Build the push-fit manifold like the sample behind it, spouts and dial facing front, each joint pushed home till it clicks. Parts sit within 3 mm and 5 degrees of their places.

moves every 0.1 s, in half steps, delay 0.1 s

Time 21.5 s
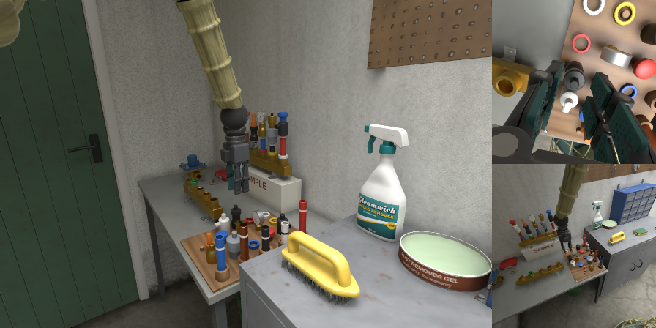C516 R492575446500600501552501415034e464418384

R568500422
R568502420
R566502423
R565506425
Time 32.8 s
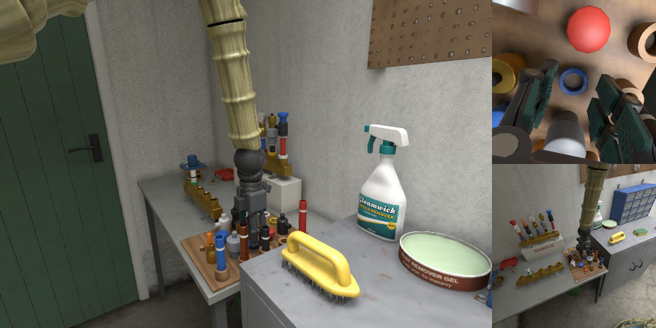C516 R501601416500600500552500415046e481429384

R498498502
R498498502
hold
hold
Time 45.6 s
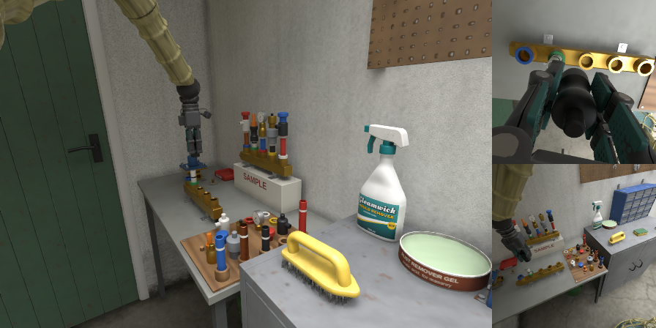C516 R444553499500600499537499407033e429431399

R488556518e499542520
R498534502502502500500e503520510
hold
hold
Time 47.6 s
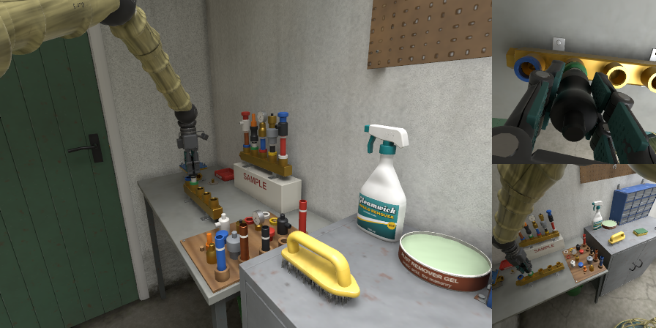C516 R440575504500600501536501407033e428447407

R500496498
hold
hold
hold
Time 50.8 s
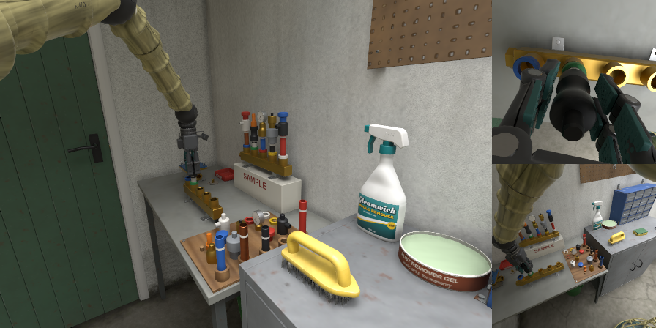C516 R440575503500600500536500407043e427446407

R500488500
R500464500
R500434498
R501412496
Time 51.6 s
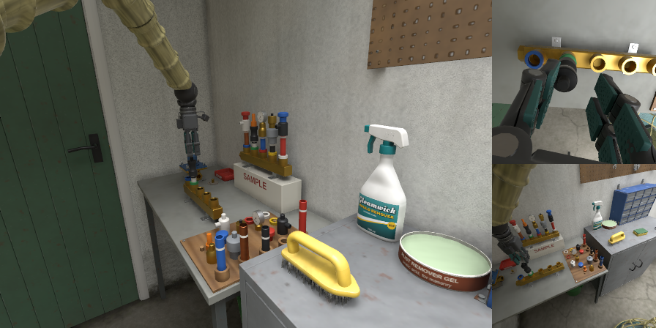C516 R442555501500600500534500406043e427431400

R570518438498534500503
R565540443500536500500
R561550445500536500500
R557552446500536500500
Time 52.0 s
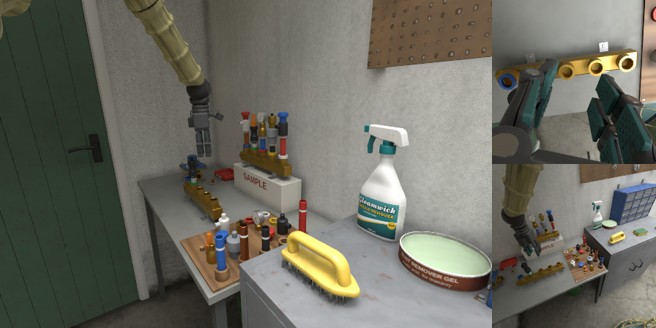C516 R459554487500600500508500400046e432424395

R556550448500536500500
R556550450500536500500
R556550450498536498500
R558550448498536498500
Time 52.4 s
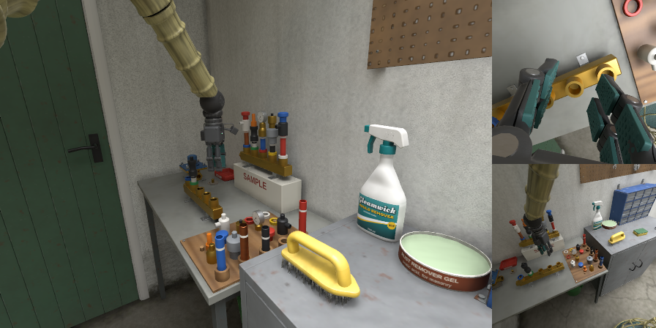C516 R470564477500600501484501401046e437425396

R557552446500536500500
R561554443502536500500
R565556441500534500500
R565556441500530500500
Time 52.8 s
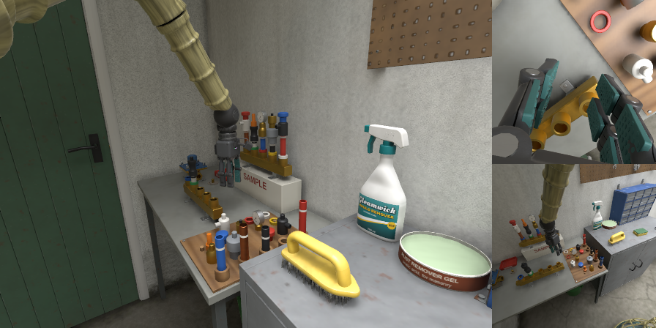C516 R484577465500600500455500411046e443429397

R558552448500524498500
R547540457500516498500
R529524474500510500500
R511510488
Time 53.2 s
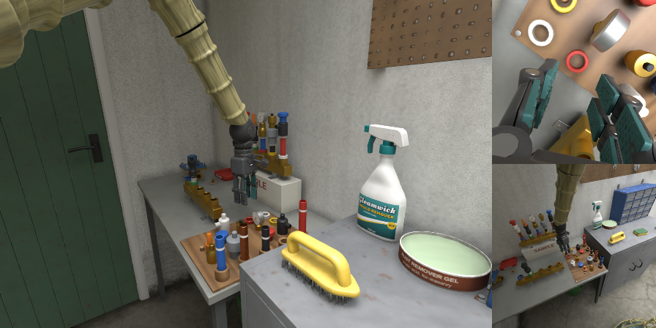C516 R497588454500600500439500421046e452434398

hold
hold
hold
R498518500
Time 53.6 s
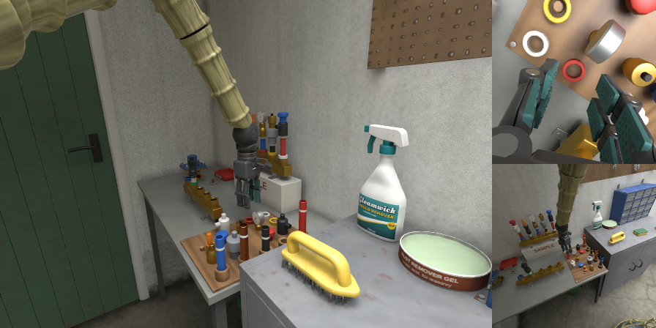C516 R498590452500600500438500422046e454434398

R498538500
R498558502
R500566502
R500556500
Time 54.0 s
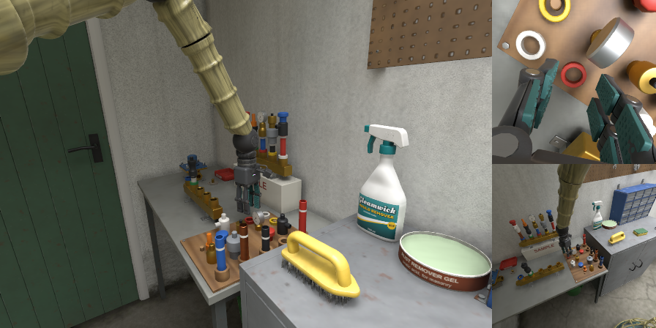C516 R498595452500600500438500422046e455440401

R500538498
R498518498
R498506500
R500500500
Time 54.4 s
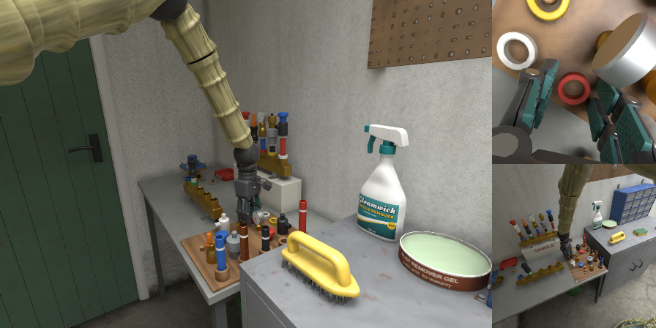C516 R498606452500600500438500422046e457447403

R500500500500500500482
hold
hold
hold
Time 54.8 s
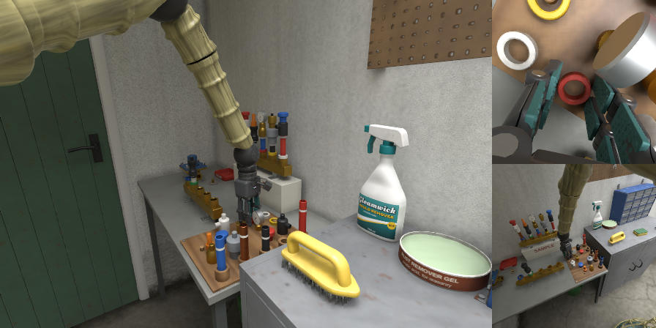C516 R498606452500600500438500422034e457447403

hold
hold
R498474500500500500490
R493448505
R471430522500498498500e464454487
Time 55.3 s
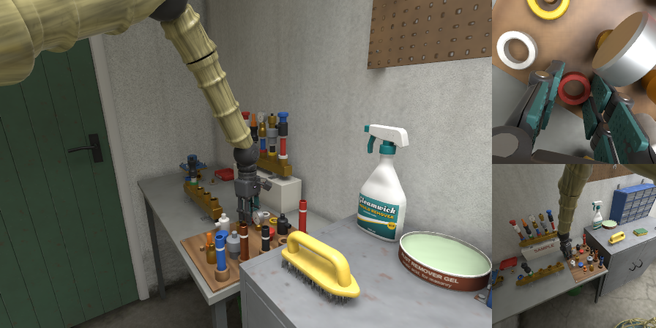C516 R498605452500600500438500422033e457446403

R448430537500496498500e444458491
R434432549498494500500
R429434556498494500500
R427440556500492500500
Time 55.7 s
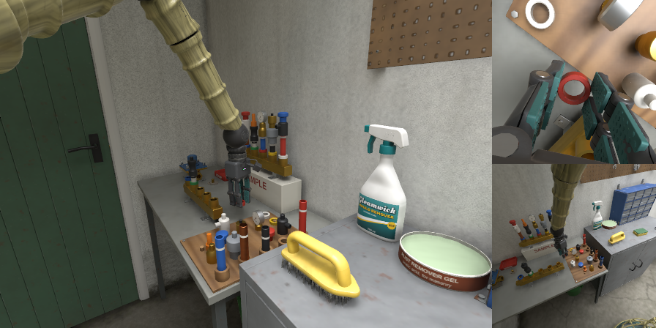C516 R488590460500600500440500420033e446436401

R425444558500490502500
R421450559500490502500
R419452561500490500500
R419460561500490500500e467494498
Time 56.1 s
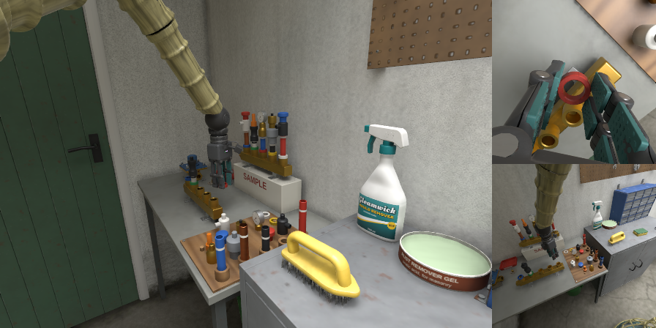C516 R472577472500600500445500416033e432432400

R417472562500492500500e494500501
R425508558502494502500e502522512
R436544551502494502500e505546524
R456560534e517548524
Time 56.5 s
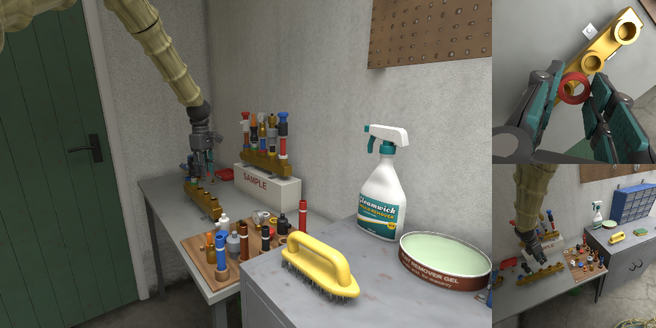C516 R455572485501600500451500413033e427434401

R478556517500498500500e515540518
R494532503
hold
hold
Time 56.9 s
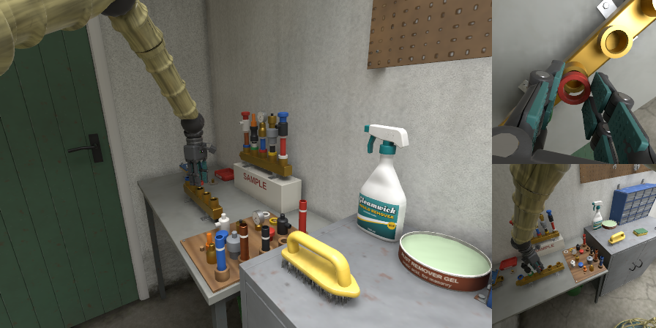C516 R448583490500600499452500412033e429443405

hold
R500512500
R502522500
R500522500
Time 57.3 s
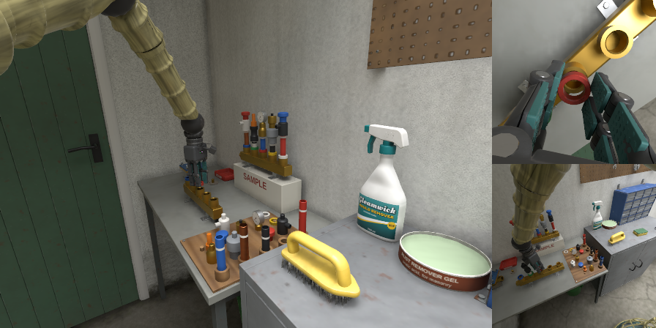C516 R448584490500600500452500412033e429443405

R500512502
hold
R500502498
hold
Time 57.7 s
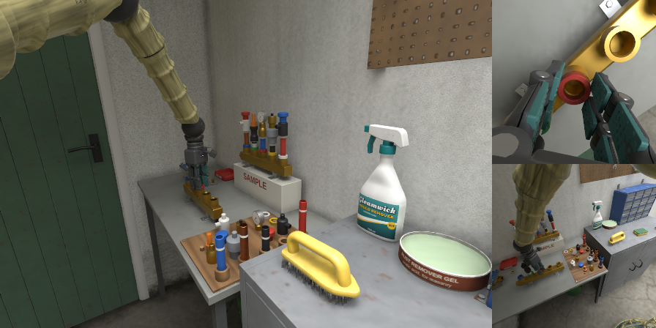C516 R449587490500600500452500412033e429445406

hold
R500502498500500500510
hold
R500502500
hold
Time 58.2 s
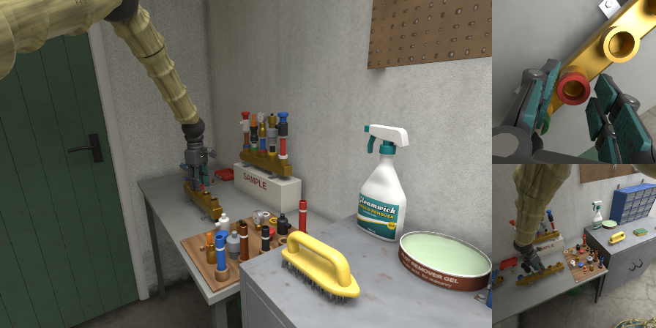C516 R449587490500600500452500412042e429445406

R500486500
R502466498
R518446487500494500500
R547434474500486500500
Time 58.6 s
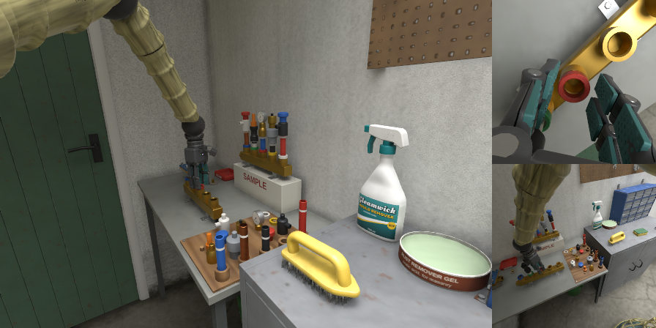C516 R449584490500600500452500412043e429443405

R575450458500476500500
R594484447500466500500
R601512442498458500500
R603522440498452500500
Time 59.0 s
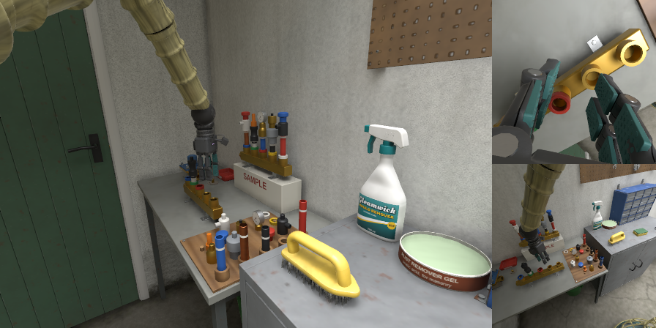C516 R463575481501600501468501405043e440432399

R603522440500450500500e611494471
R603522440500448500500
R601522442498448500500
R601524442498448500500
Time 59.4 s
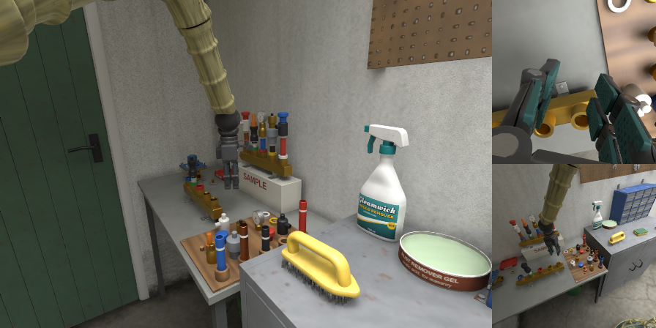C516 R486580469500600501506501400043e464431393

R603524440500452500500
R603524438500456500500
R592538445500464498500
R573560458500476498500e570546481
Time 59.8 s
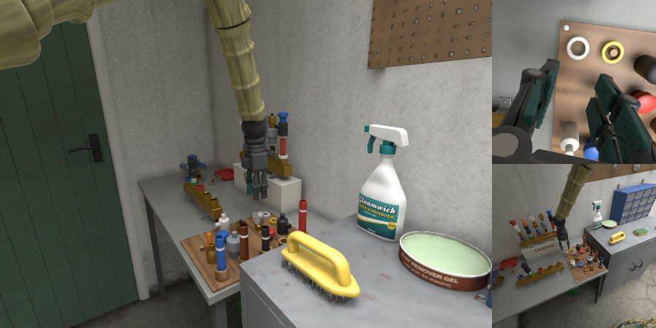C516 R508585456500600500541500409043e486433385

R547572472498486500500e552554495
R522564487e525548509
R506542497e506532513
Re499514508
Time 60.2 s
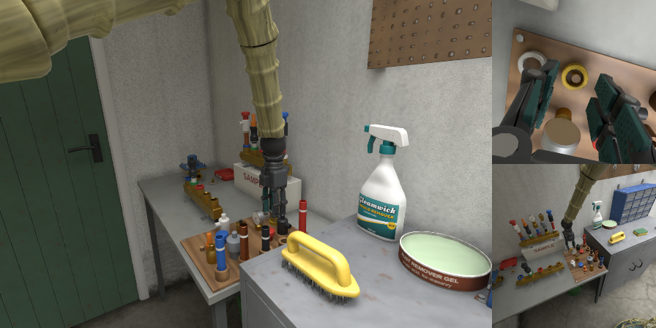C516 R520599450499600500552500415043e497444383

R496500501502500498500
hold
hold
R500510500
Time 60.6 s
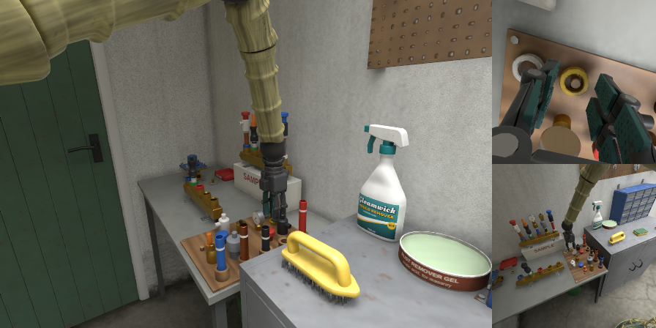C516 R520601450500600500552500415043e497445384

R498520498
R498524498
R498522500
hold
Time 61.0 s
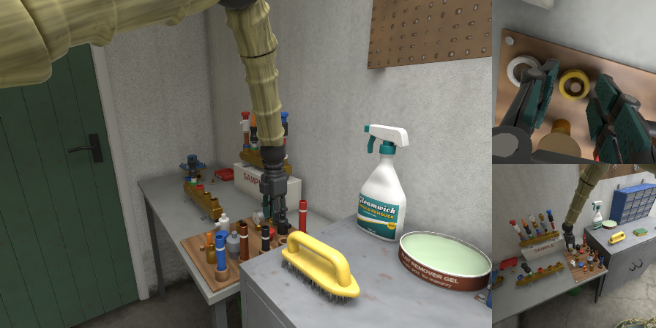C516 R520605449500600500552500415043e497448385

R500502500
R500498500500500500485
hold
hold
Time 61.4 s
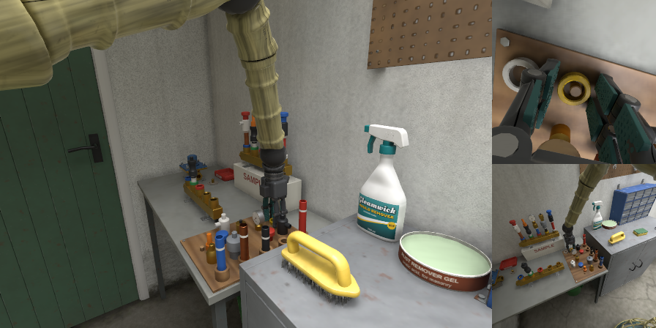C516 R520606450500600500552500415043e497449386

hold
hold
hold
R498476500500500500490
R496450501
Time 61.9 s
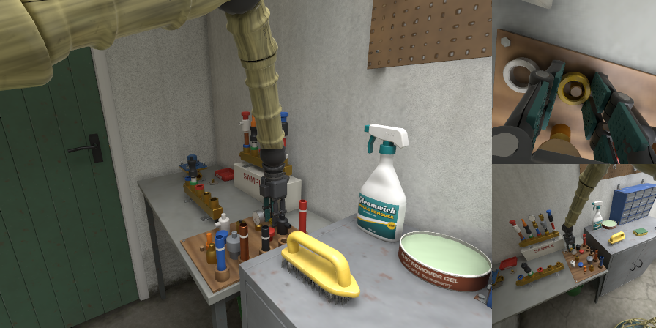C516 R520606450500600500552500415033e497449386

R488422504
R475410507
R450420521e464442491
R424442532e450458507
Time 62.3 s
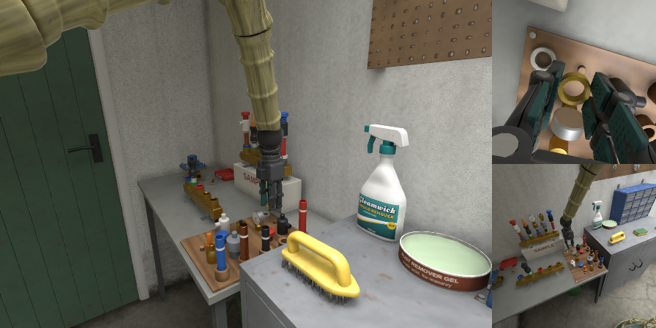C516 R516589451500600501552500415032e494438382

R413458540e440470518
R407462541e436474521
R404464539e438476520
R404466539e438480518
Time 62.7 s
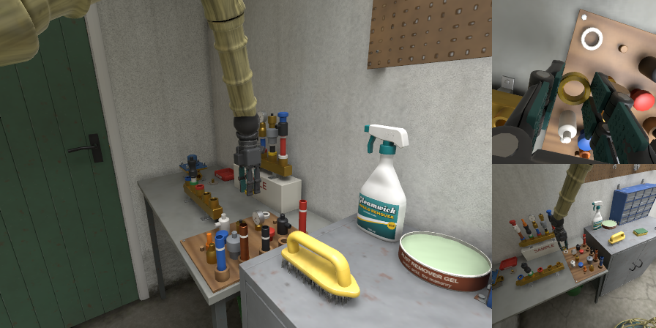C516 R497580459500600500552500415032e481430385

R405466541e438482516
R407468541e438484516
R405472541e440488518
R404484539
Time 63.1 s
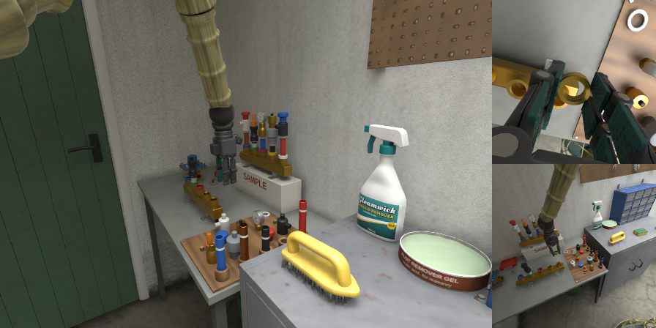C516 R476573468500600500552500415032e467425388

R414516536
R426544532
R454558520
R477552511
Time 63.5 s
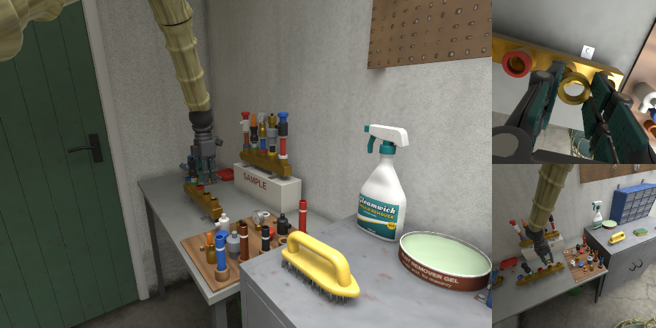C516 R459578475500600499552499415032e455429395

R494530503
R498510498
hold
hold
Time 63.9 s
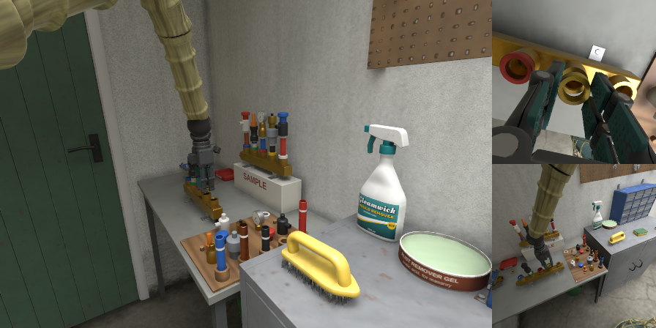C516 R457583476500600500552500415032e453434398

R502510502
R502520502
R500520500
R500512500
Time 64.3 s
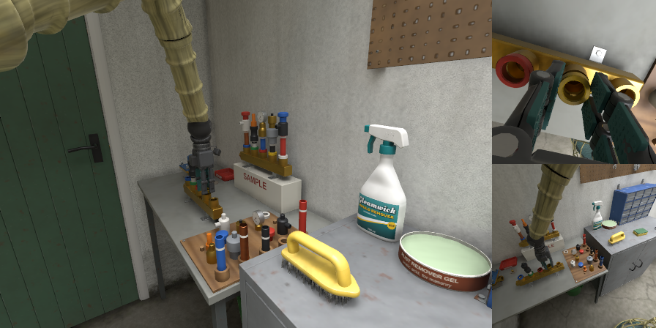C516 R457586476500600500552500415032e453436399

hold
hold
R500502500500500500511
hold
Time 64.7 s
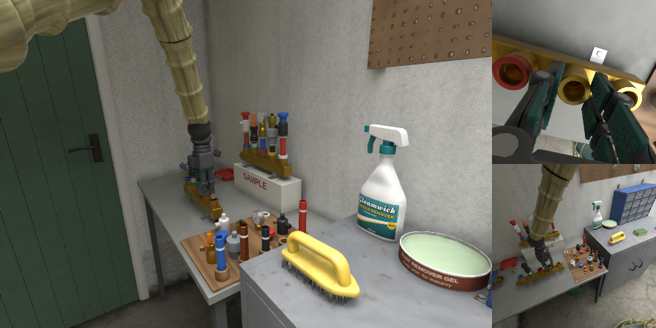C516 R457587476500600500552500415032e453437400

hold
hold
R500484500
R504462499
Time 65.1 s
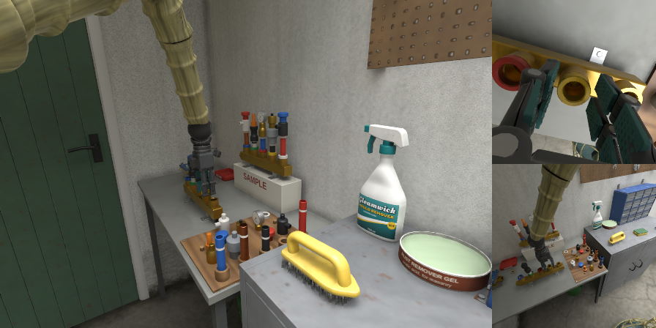C516 R457587476500600500552500415043e453437400

R523444493
R554436483
R582456477500500500503e558470464
R598494475e571498474
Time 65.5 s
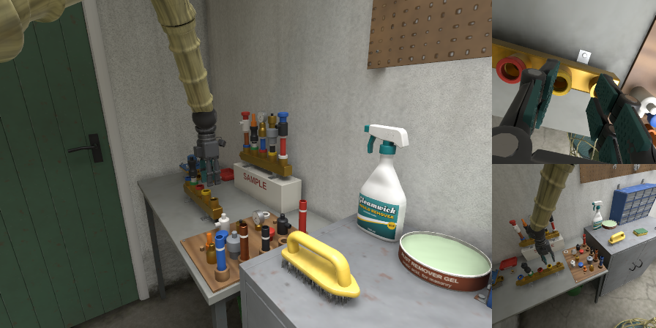C516 R465575474500600500552500415044e456429395

R599532473
R594550475
R592558476
R592558476
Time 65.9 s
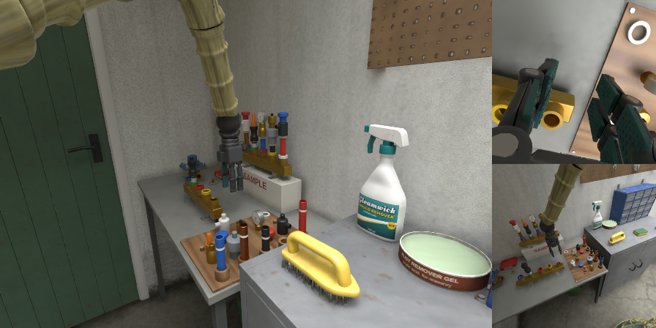C516 R486582468500600500552500415046e471432391

R591560474
R589560474
R578556477
R558548484
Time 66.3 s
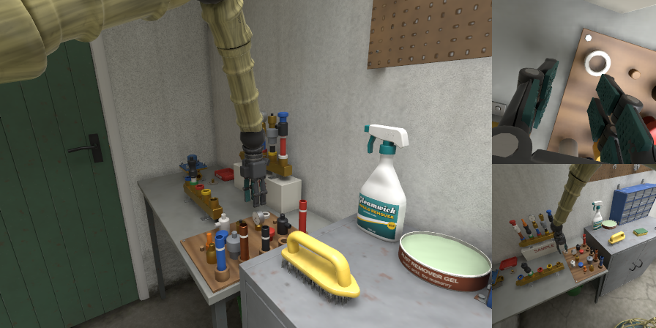C516 R506596463500600500552500415046e484443391

R535530491
R514512496
hold
hold
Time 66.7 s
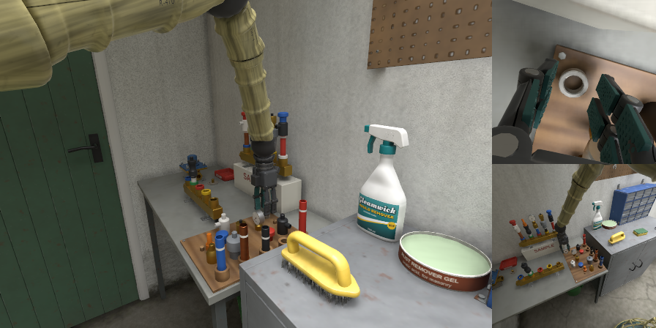C516 R513601462500600500552500415046e490449390

hold
R498510500
R496520501
R496524499
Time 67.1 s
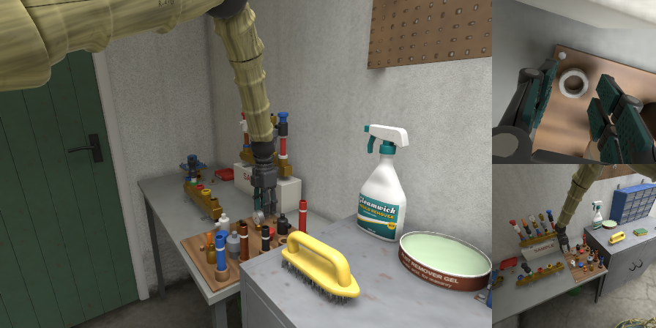C516 R513603462500600500552500415046e490450391

R498518500
R500510500
hold
hold
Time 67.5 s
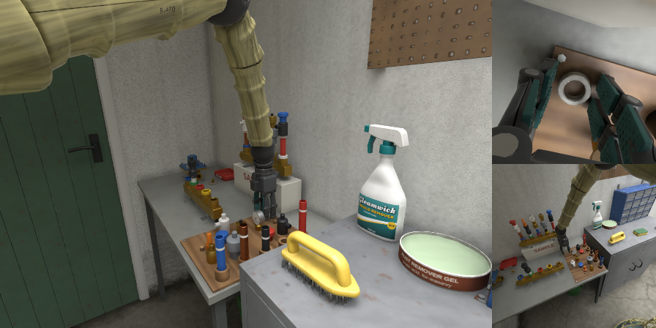C516 R513606462500600500552500415046e490453392

R498498500500500500482
hold
hold
hold
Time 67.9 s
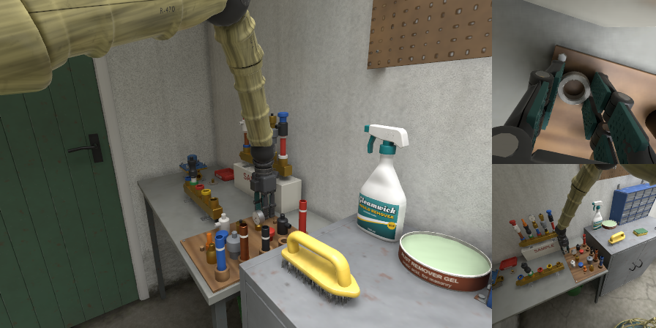C516 R512606462500600500552500415032e490453392

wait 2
R498476498500500500490e505482489
R492450499e500462484
R468428500
R442420502
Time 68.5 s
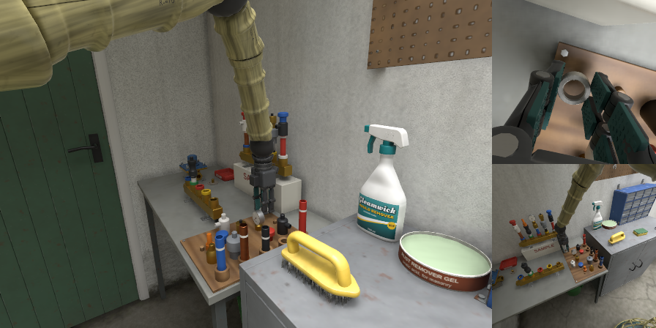C516 R511599461500600500552500415032e490449390

R424418502
R419420501
R421422500
R422424502
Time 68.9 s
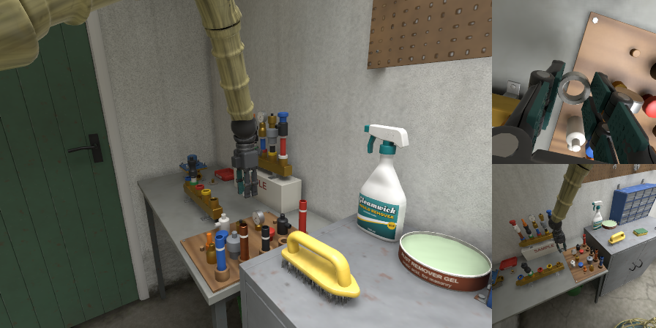C516 R495582461501600500552500415032e480433388

R411440502
R404464503e443464500
R406506503e450492515
R415542501
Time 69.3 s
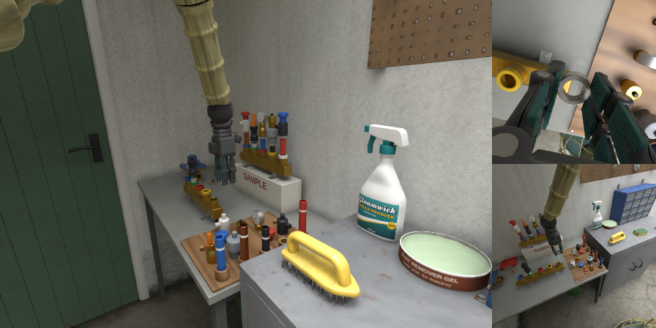C516 R479571462501600500552500415032e467421386

R446560501
R474554501
R492530499
R498510498
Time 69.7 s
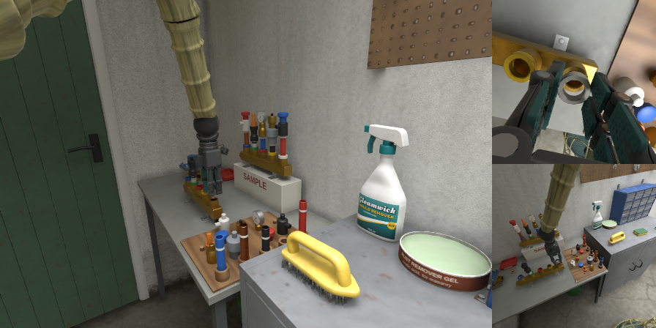C516 R466583462500600500552499415032e459427392

hold
hold
hold
R502510500
